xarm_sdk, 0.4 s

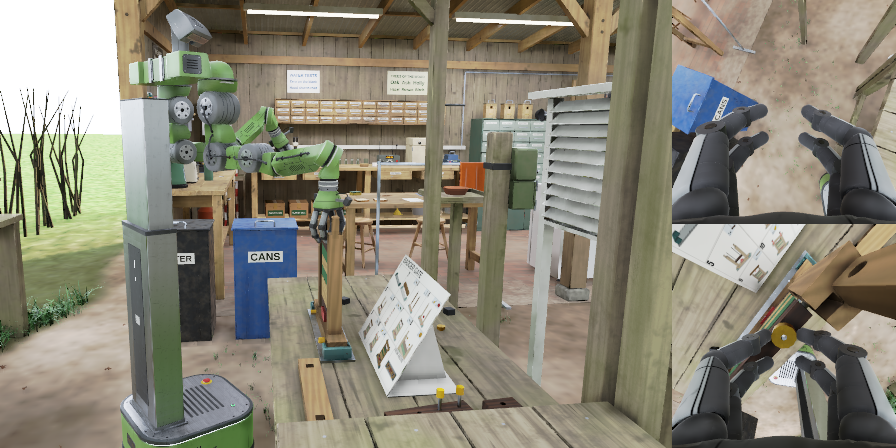R 205 -676 1029, 0 0 -100, -98 -21 0, 27, tips 18 -21 147, 18 22 146, -18 21 146, -18 -21 146. L 670 265 1208, 56 12 -82, -14 -96 -23, 37, tips 18 27 147, 18 -26 146, -18 -26 146, -18 26 146. Base. Camera -765 -1966 1364, 60 78 -18, 79 -61 1
right.set_servo_cartesian([205.0, -676.1, 1028.7, 180.0, 0.1, -78.0])
right.set_gripper_position(180)
right.move_thumb(18.3, -20.9, 146.5)
right.move_index(18.4, 21.8, 146.4)
right.move_middle(-18.4, 21.0, 146.3)
right.move_ring(-18.4, -20.9, 146.0)
left.set_servo_cartesian([670.5, 264.9, 1208.5, -164.1, -31.6, -16.8])
left.set_gripper_position(249)
left.move_thumb(18.4, 26.6, 147.0)
left.move_index(18.4, -26.3, 146.3)
left.move_middle(-18.4, -26.2, 146.3)
left.move_ring(-18.4, 26.2, 146.5)
base.move(0.0, 0.0, 0.0)

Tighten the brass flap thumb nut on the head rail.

right.set_servo_cartesian([211.6, -676.2, 1028.5, 180.2, -0.2, -98.3])
right.set_gripper_position(36)
right.move_thumb(18.3, 6.7, 133.2)
right.move_index(18.4, -17.4, 126.0)
right.move_middle(-18.4, -17.5, 125.5)
right.move_ring(-18.4, 16.9, 125.8)
left.set_servo_cartesian([670.4, 264.9, 1208.5, -164.1, -31.6, -16.8])
left.set_gripper_position(247)
left.move_thumb(18.4, 26.0, 146.7)
left.move_index(18.4, -25.6, 146.5)
left.move_middle(-18.4, -25.7, 145.8)
left.move_ring(-18.4, 26.4, 146.3)
base.move(0.0, -0.3, 0.0)
